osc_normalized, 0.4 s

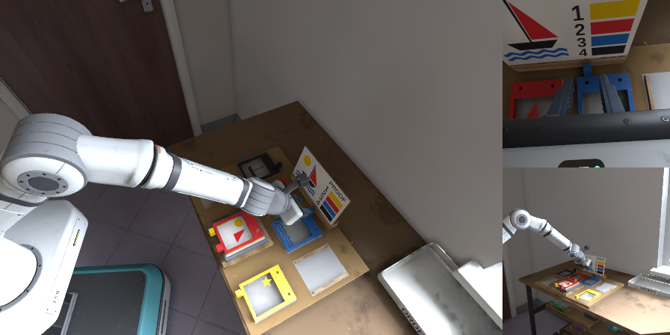R 817 150 857, 61 26 -75, 40 -92 0, 33. Base. Camera 657 -212 1548, 3 59 -81, 100 -5 0

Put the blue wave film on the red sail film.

[0.124, 0.048, -0.174, 0.001, 0.015, 0.007, 0.40, 0.000, 0.000, 0.000]
